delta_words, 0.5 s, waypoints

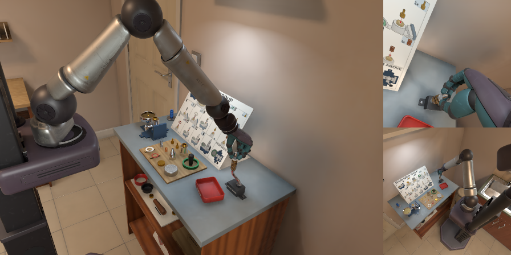R 195 560 790, -6 100 -3, 96 7 26, 12, tips 16 33 124, 24 59 125, 7 60 125, -10 43 56, -22 42 51. Base. Camera 713, 3 49 87, 100 -6 0

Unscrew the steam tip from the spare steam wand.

R right 1 up 2 near 1 tipaway 1 ccw 57 close 12t500509497i499494499m499493498r500500500l500500500 B500500500
